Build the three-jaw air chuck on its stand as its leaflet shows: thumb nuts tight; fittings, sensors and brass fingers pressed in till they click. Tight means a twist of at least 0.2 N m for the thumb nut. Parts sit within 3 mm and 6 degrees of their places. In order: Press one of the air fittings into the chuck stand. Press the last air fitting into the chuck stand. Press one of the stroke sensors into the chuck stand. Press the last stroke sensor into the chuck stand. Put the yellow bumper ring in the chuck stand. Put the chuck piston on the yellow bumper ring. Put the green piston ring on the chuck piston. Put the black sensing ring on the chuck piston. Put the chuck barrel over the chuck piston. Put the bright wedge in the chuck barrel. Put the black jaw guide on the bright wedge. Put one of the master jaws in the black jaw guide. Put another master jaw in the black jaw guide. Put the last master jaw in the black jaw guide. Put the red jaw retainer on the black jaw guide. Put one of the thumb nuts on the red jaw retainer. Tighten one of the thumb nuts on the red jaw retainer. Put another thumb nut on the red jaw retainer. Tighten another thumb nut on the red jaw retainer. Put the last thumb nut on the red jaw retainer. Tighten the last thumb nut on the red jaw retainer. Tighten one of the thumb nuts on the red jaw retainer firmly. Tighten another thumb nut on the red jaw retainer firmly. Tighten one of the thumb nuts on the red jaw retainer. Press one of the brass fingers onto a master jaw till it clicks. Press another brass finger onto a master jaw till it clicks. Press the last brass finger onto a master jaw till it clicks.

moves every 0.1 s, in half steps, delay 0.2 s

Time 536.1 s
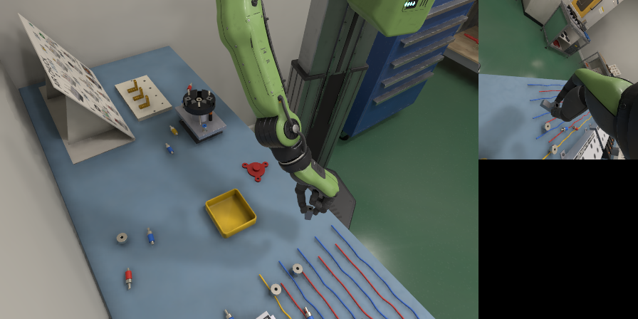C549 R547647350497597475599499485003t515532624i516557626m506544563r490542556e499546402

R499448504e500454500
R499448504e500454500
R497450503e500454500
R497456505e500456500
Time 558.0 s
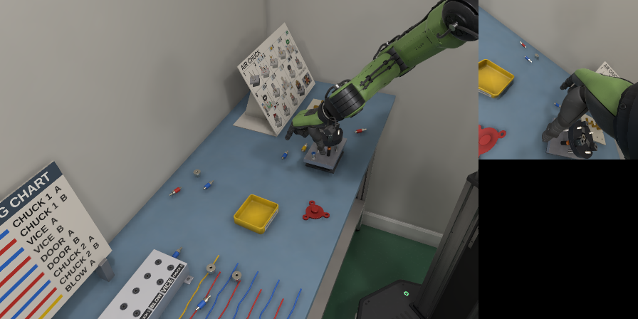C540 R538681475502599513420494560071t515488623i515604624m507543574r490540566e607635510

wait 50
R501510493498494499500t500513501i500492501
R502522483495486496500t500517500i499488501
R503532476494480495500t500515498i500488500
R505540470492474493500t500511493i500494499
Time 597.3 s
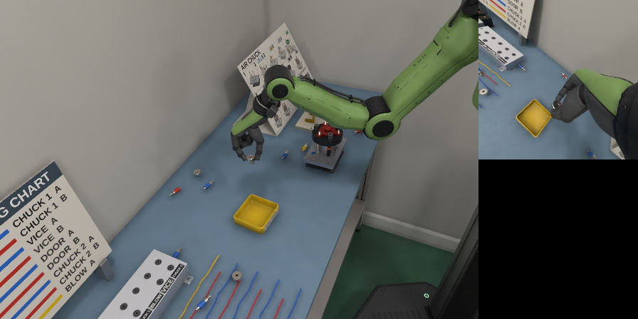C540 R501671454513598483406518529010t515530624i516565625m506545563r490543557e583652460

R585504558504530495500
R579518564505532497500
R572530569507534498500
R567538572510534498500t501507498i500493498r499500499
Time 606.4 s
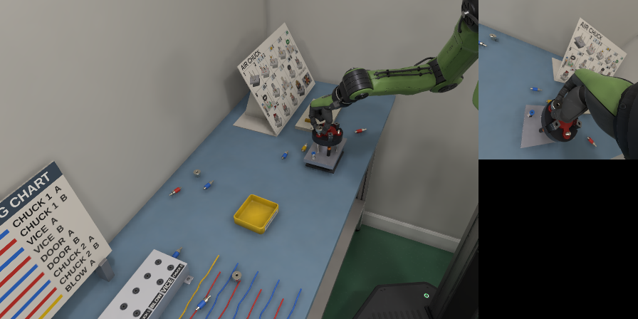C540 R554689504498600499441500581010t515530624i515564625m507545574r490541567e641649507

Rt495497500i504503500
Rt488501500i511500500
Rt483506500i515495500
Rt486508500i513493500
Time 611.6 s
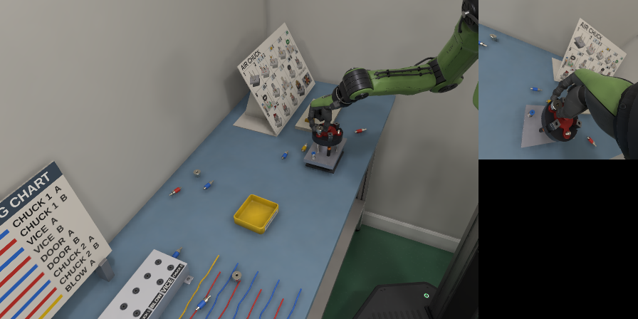C540 R554689504498600499441500581004t503534624i526559625m507545574r490541567e641649507

R500500500t511508498i494494498
Rt510509497
Rt509510497i497492498
Rt505500499i498502500
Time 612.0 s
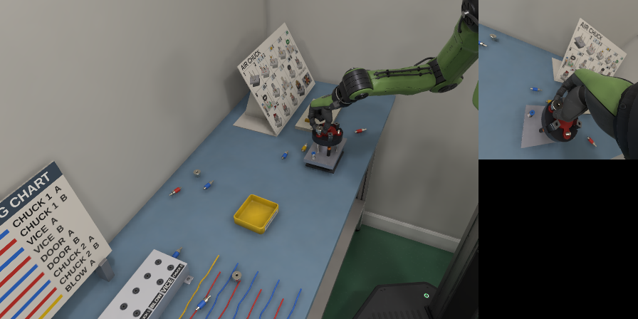C540 R554689504498600499441500581009t511530625i518563625m507545574r490541567e641649507

Rt503497500i498505500
Rt501496500i499506500
Rt496497500i503504500
Rt489500500i509501500
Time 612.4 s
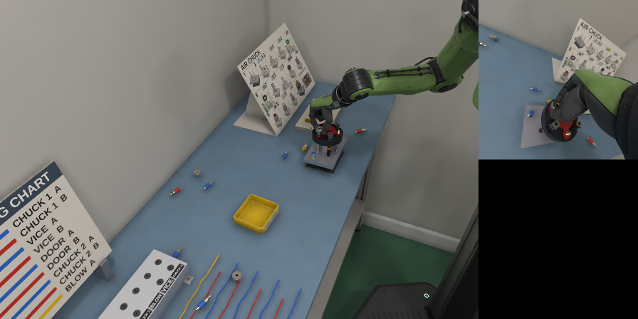C540 R554689504498600499441500581012t516528624i515566625m507545574r490541567e641649507

Rt484505500i514496500
Rt485508500i514493500
Rt493509500i508492500
Rt502509499i500491498
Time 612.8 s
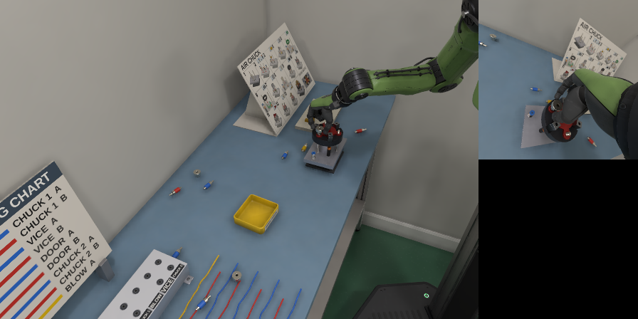C540 R554689504498600499441500581013t504528625i526567625m507545574r490541567e641649507

Rt508510499i495489498
Rt509507500i494492498
Rt509506500
Rt509505499i496496498
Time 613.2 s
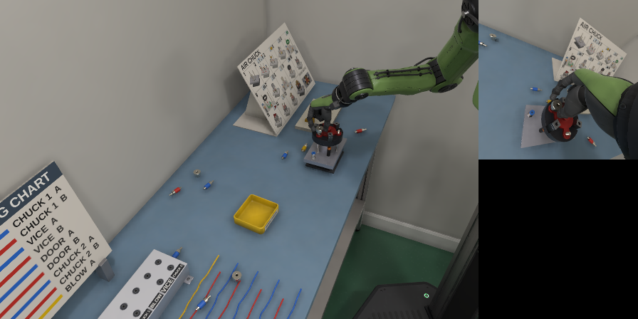C540 R554689504498600499441500581001t501535624i529558624m507545574r490541567e641649507

Rt510506499i495496498
Rt511506498i494496498
Rt511506498i493495498
Rt512507497i494494497
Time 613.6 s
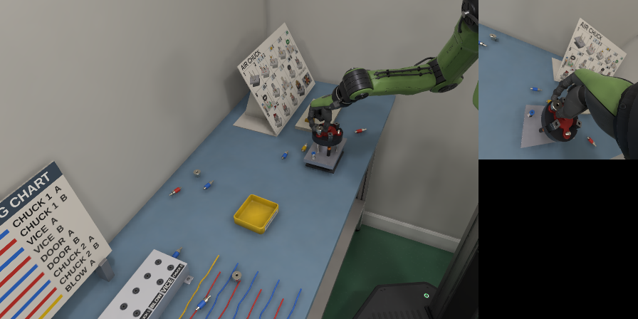C540 R554689504498600499441500581004t504533625i525560625m507545574r490541567e641649507

Rt511509497i494493497
Rt510510497
Rt505500499i497502500
Rt503498499i499504500
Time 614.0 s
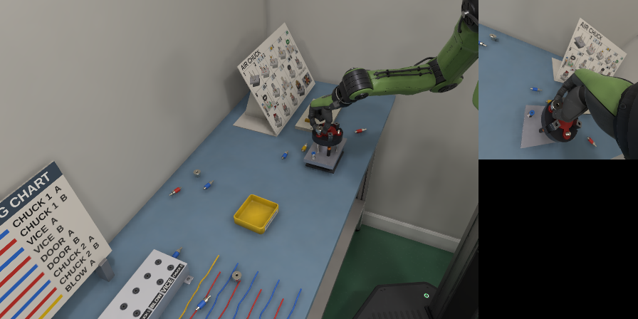C540 R554689504498600499441500581010t512529625i517563625m507545574r490541567e641649507

Rt502496499i499506500
Rt499497500i501505500
Rt493499500i507502500
Rt486503500i513497500
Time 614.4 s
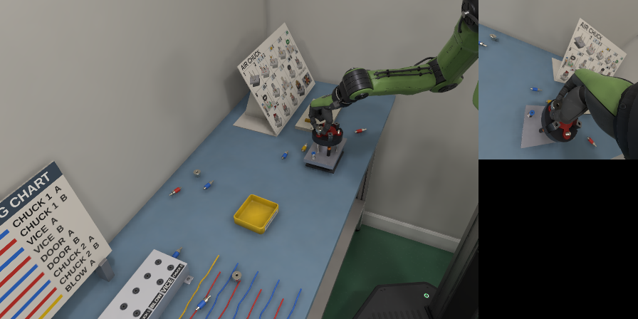C540 R554689504498600499441500581014t516527624i515567625m507545574r490541567e641649507

Rt484507500i515493500
Rt489508500i510492500
Rt497509500i502492499
Rt505510499i496490498
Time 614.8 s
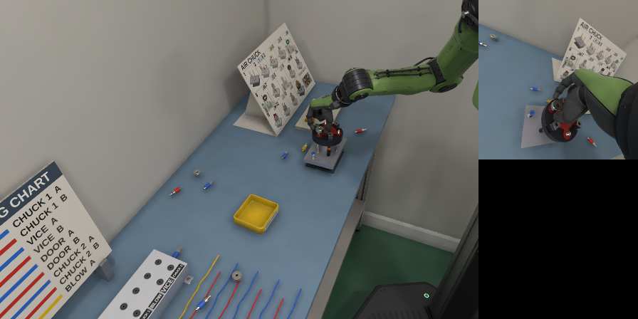C540 R554689504498600499441500581013t504528624i527566625m507545574r490541567e641649507

Rt509511499i494490498
Rt509507500i495494499
Rt509505500
Rt510505499i496496498
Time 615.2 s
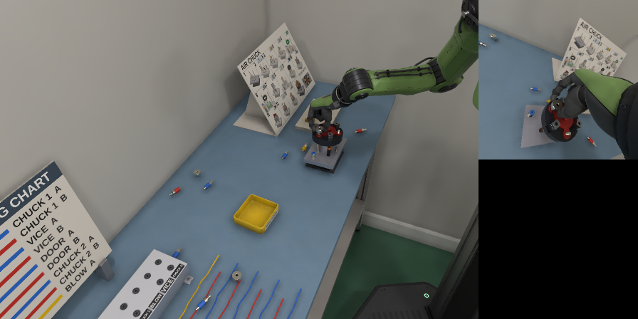C540 R554689504498600499441500581001t501536624i528558624m507545574r490541567e641649507

Rt511505498i495496497
Rt512506498i494496497
Rt512507498i493495498
Rt511508497i494494498
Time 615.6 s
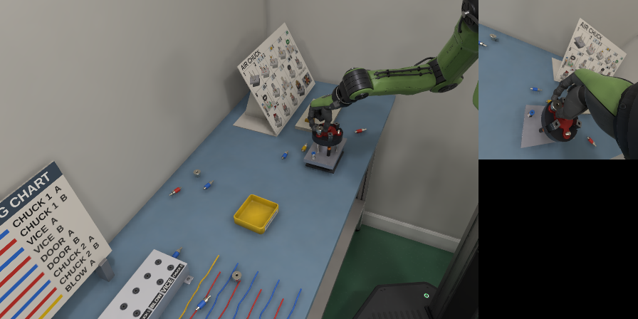C540 R554689504498600499441500581005t504533624i526560625m507545574r490541567e641649507

Rt510510497i495493498
Rt508510497
Rt504499500i498503500
Rt503496500i499506500
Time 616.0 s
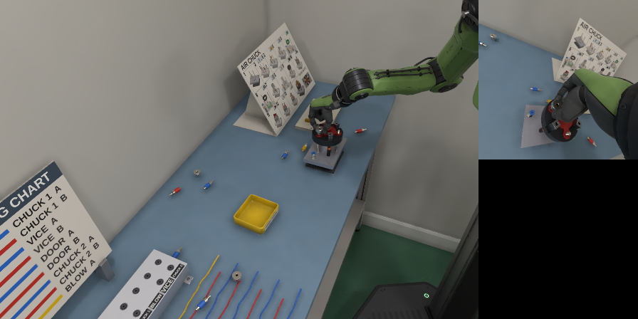C540 R554689504498600499441500581010t513530624i517564625m507545574r490541567e641649507

Rt501496500i499506500
Rt496497500i504504500
Rt488501500i511499500
Rt484506500i515494500
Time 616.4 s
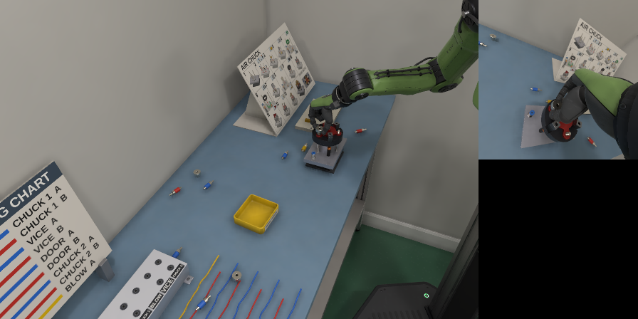C540 R554689504498600499441500581015t517526624i515568625m507545574r490541567e641649507

Rt486508500i513492500
Rt494509499i505492499
Rt503510499i498491499
Rt508511499i494490498
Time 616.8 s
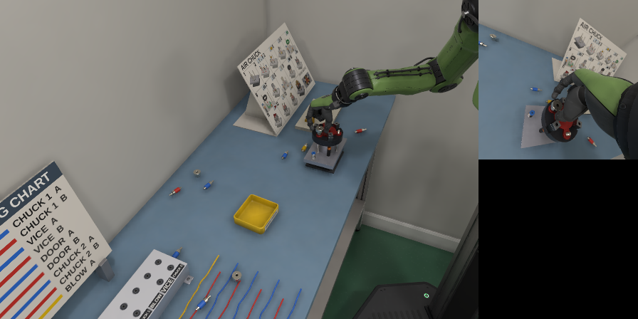C540 R554689504498600499441500581008t500531625i531563625m507545574r490541567e641649507

Rt509507500
Rt509506500i496495499
Rt509505499i495496498
Rt510505499i494496498
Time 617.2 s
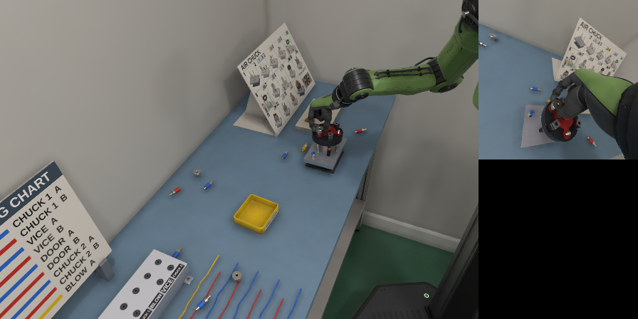C540 R554689504498600499441500581001t501535624i528558625m507545574r490541567e641649507

Rt511506498i494496497
Rt511507497i494495497
Rt511508497i494494497
Rt511509497i495493498
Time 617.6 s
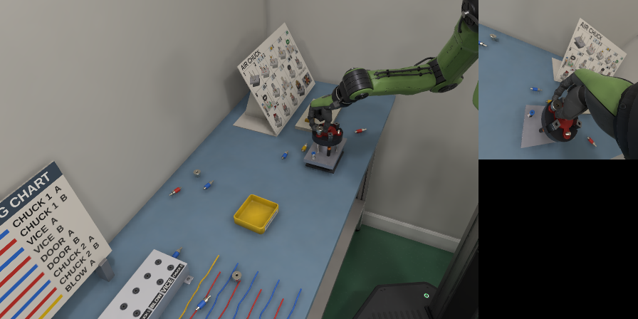C540 R554689504498600499441500581006t505532625i524561625m507545574r490541567e641649507

Rt510510497
Rt505500500i497502501
R498500499t503497500i498505500
Rt502496500i499506500
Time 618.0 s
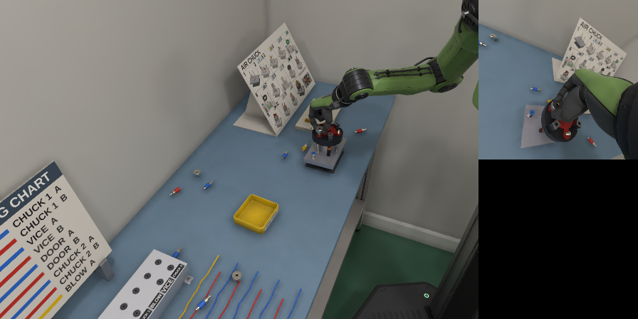C540 R554689504498600499441500581010t514529624i516564625m507545574r490541567e641649507

Rt498497500i502504500
Rt491499500i508501500
Rt485504500i514496500
Rt484507500i514493500
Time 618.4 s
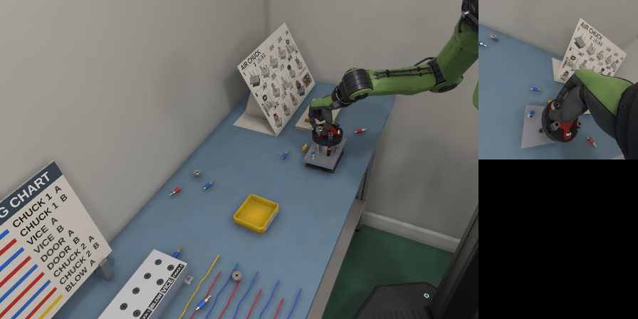C540 R554689504498600499441500581017t515526624i516569625m507545574r490541567e641649507

Rt491509499i509492499
Rt499509499i501491499
Rt506511499i495490498
Rt509510499i494490498
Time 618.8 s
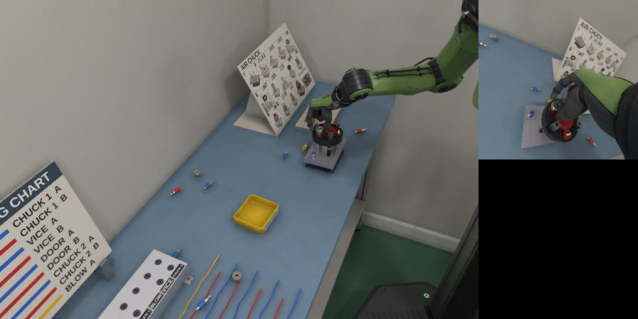C540 R554689504498600499441500581006t499533624i531562625m507545574r490541567e641649507

Rt509507500i496495499
Rt509506499i496496498
Rt510505499i495496498
Rt511505498i494496497
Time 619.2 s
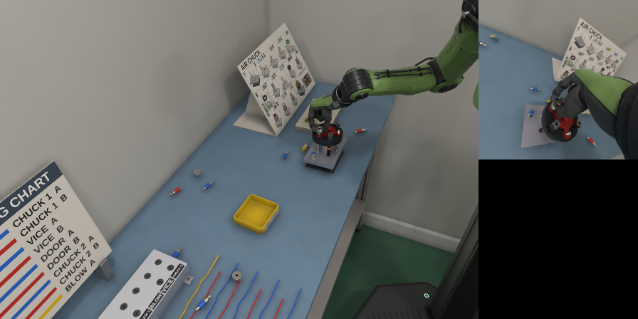C540 R554689504498600499441500581001t501535624i528558625m507545574r490541567e641649507

Rt512506498i494496498
Rt512507497i494495497
Rt511509498i494494498
Rt510510497
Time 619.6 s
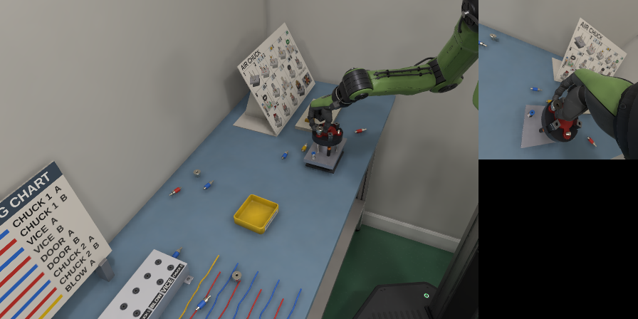C540 R554689504498600499441500581007t506531624i523561625m507545574r490541567e641649507

hold
Rt504499499i498503500
Rt503496500i499506500
Rt500496500
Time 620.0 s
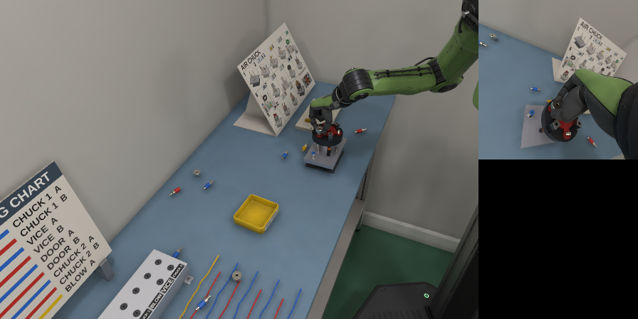C540 R554689504498600499441500581010t514529624i516564625m507545574r490541567e641649507

Rt494498500i505504500
Rt487502500i512498500
Rt483506500i515494500
Rt488508500i512492500
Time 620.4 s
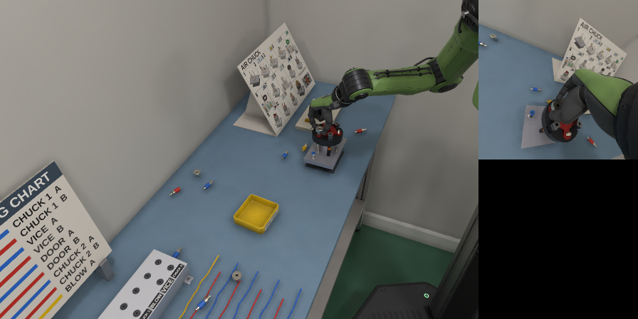C540 R554689504498600499441500581017t513526624i518570625m507545574r490541567e641649507

Rt496509499i504492499
Rt504510499i497490498
Rt508511499i494489498
Rt509507500i495493499
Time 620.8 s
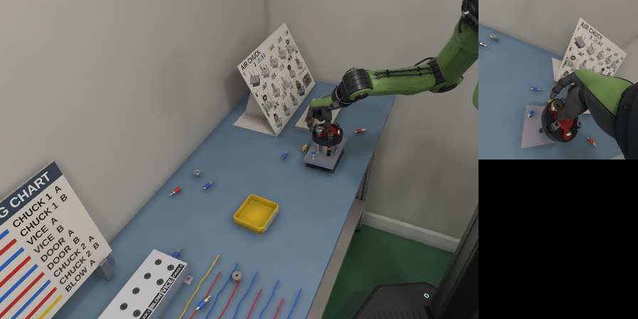C540 R554689504498600499441500581004t499534624i531561625m507545574r490541567e641649507

Rt509506500i496496499
Rt509505499i495496498
Rt511506498i495496497
Rt511506498i494496497
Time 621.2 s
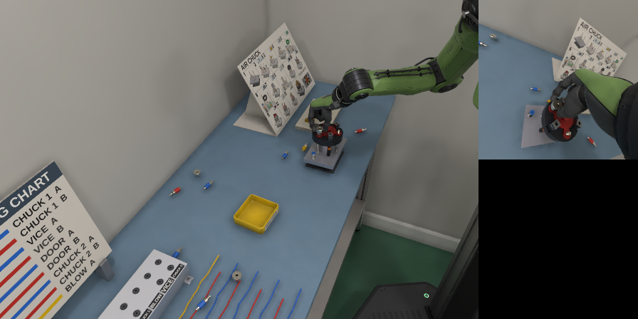C540 R554689504498600499441500581002t502534625i527558625m507545574r490541567e641649507

Rt512507498i494495498
Rt512508498i494495498
Rt511509497i495493498
Rt509510497
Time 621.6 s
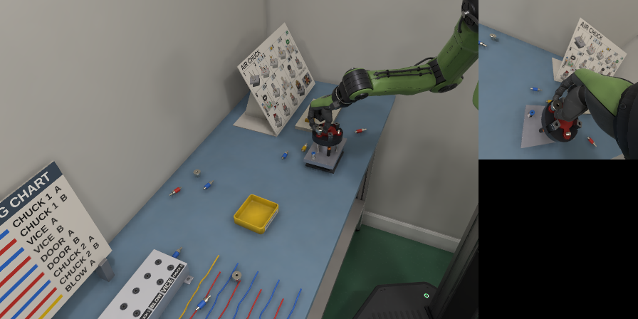C540 R554689504498600499441500581008t507531624i522562625m507545574r490541567e641649507

Rt504500499i497502500
Rt503497499i498505500
Rt502496499i499506500
Rt497497500i503505500
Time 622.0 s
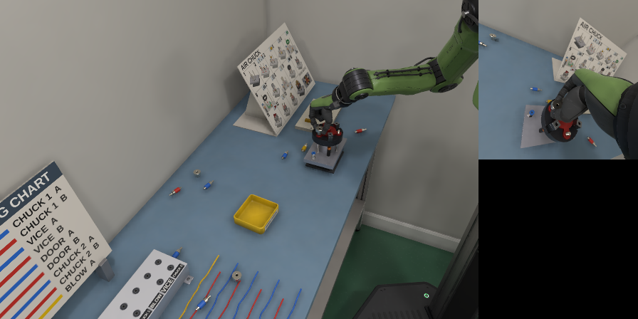C540 R554689504498600499441500581011t515529625i516564625m507545574r490541567e641649507

Rt489500500i509501500
Rt484505500i514496500
Rt485508500i514492500
Rt492509500i507492500
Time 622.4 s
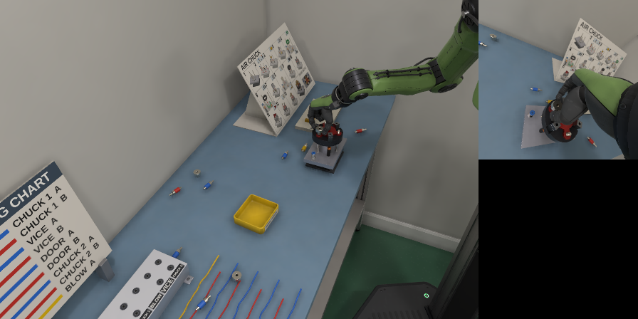C540 R554689504498600499441500581017t512525624i518570625m507545574r490541567e641649507

Rt501510500i499491499
Rt508511499i495489497
Rt510507500i495492498
hold
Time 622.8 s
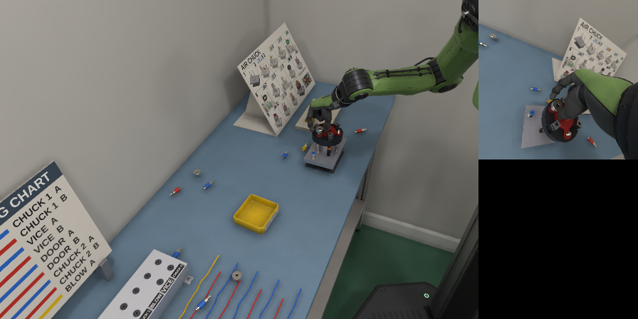C540 R554689504498600499441500581002t499535624i529559625m507545574r490541567e641649507

Rt509505499i495496498
Rt510505499i495496498
Rt511505498i494496497
Rt512506498i494495498
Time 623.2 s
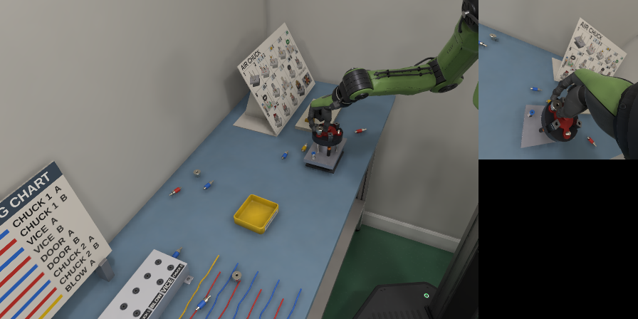C540 R554689504498600499441500581002t502535624i527559625m507545574r490541567e641649507

Rt512508498i493495498
Rt511509497i494494498
Rt510510497
Rt505500499i497502500
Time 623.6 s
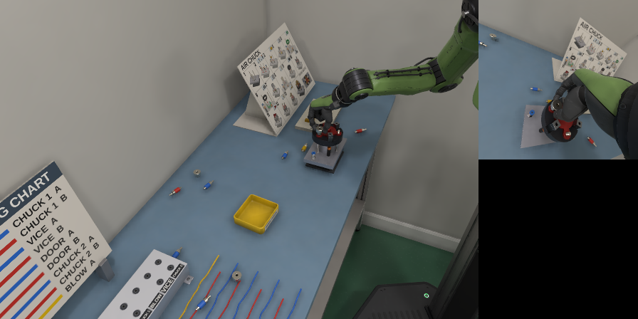C540 R554689504498600499441500581009t509530624i520563625m507545574r490541567e641649507

Rt504498499i499504500
Rt503496499i499506500
Rt500497500i501505500
Rt492499500i506502500
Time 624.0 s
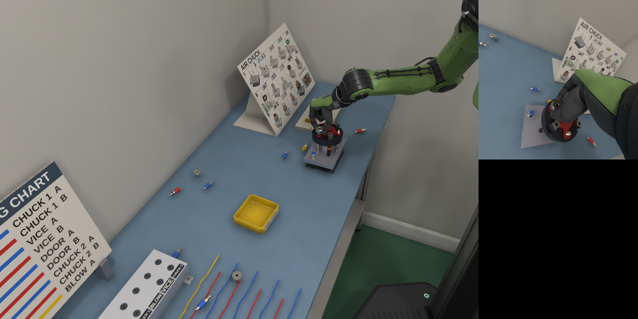C540 R554689504498600499441500581012t515528624i515565625m507545574r490541567e641649507

Rt486503500i513497500
Rt484507500i515493500
Rt489508500i510492500
Rt497509500i502492499
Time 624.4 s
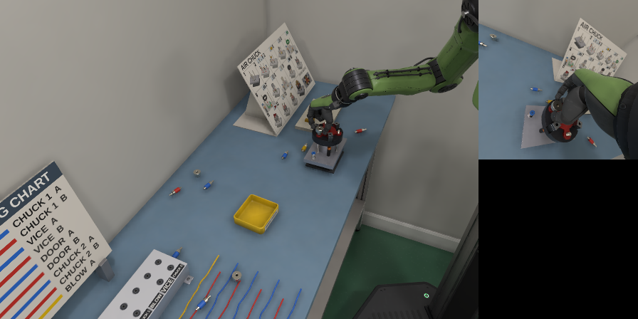C540 R554689504498600499441500581016t509526624i521569625m507545574r490541567e641649507

Rt505511499i496490498
Rt509511499i494490497
Rt509507500i495494499
Rt509505500
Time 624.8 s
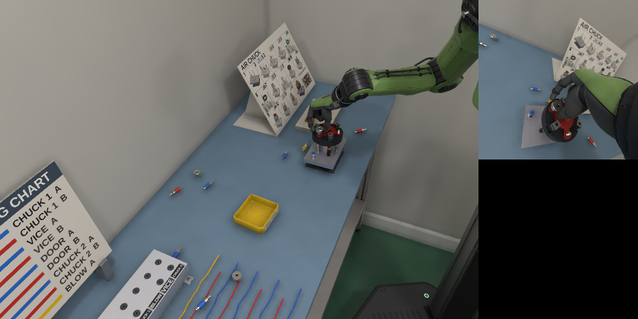C540 R554689504498600499441500581002t500535624i529559624m507545574r490541567e641649507

Rt510505499i496496498
Rt511506498i495496497
Rt512506498i494496497
Rt512507498i493495498
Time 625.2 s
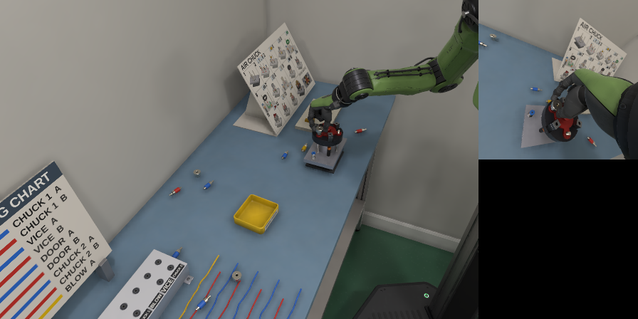C540 R554689504498600499441500581004t503533624i526560625m507545574r490541567e641649507

Rt512508497i494494498
Rt510510497i495493498
Rt509510497
Rt504499500i498503501
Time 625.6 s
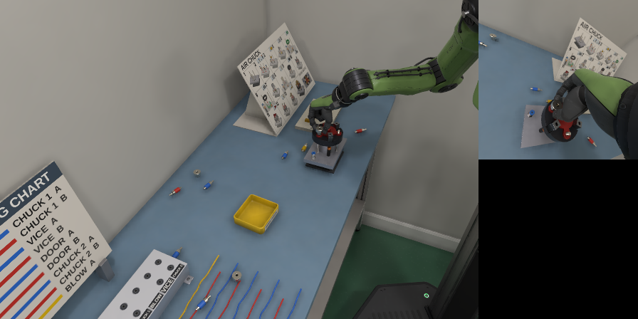C540 R554689504498600499441500581010t512530624i518563625m507545574r490541567e641649507

Rt503496500i499506501
R498500499t501496500i499506500
Rt495497500i504504500
Rt488501500i511499500
